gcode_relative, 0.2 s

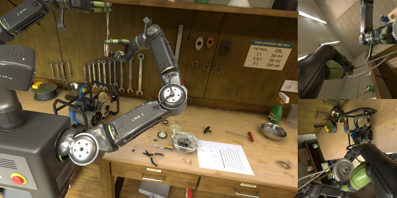R 419 -169 549, -25 97 -1, 55 13 -83, 61, tips 14 6 124, 24 82 125, 6 82 125, -10 43 56, -22 41 51. L 428 -173 716, 67 -74 -2, 74 67 -4, 0, tips 15 -42 126, 24 -50 126, 6 -48 125, -10 -42 57, -22 -41 52. Camera -355 -447 770, 86 9 -50, 14 -99 7

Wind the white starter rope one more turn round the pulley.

T1 G91 G1 X0.0 Y0.0 Z0.0 A0.0 B0.0 C0.0 S46.0
T2 G91 G1 X0.0 Y-0.1 Z-1.5
